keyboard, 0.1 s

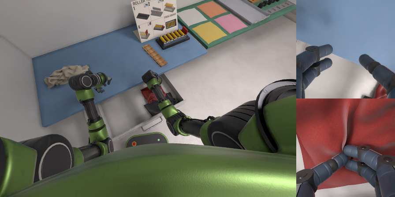R 60 834 455, -4 100 -2, -88 -4 -48, 0, tips 0 -4 142, 12 6 144, -12 5 144. L -287 642 376, -13 97 23, 67 -9 74, 39, tips 0 29 146, 12 -27 147, -12 -27 147. Base. Head -9 66. Camera 1544, 0 91 41, 100 0 0

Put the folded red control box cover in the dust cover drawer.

R> a1 r2 w1
